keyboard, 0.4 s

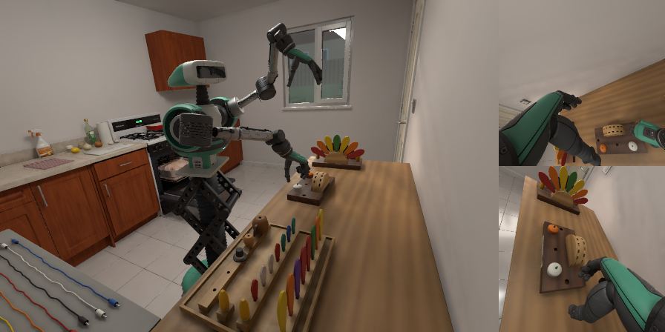R 170 392 928, -1 100 0, 92 1 38, 56, tips 15 12 125, 24 82 126, 7 82 126, -10 41 66, -21 39 59. L 222 9 1006, 0 100 0, -97 0 24, 96, tips 15 12 123, 21 -106 124, 4 -106 125, -13 -107 122, -28 -104 102. Base. Camera 1402, -3 33 94, 100 8 0

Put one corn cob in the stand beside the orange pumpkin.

R> a43 s82 e2
